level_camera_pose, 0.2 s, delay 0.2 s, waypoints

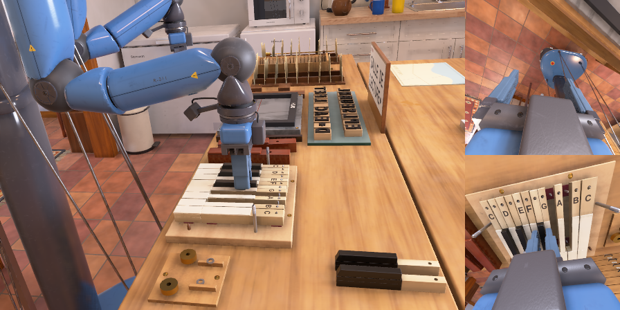R -11 362 650, 0 100 0, -18 0 -98, 15. L -186 284 1236, 0 100 0, 17 0 -99, 94. Base. Camera 1294, -4 43 90, 100 9 0
R497591413500600500482500402015 L453571559500600500517500401094 B500500500

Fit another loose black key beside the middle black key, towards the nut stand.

R497589413499600500482500402015 L454571559500600500517500402094
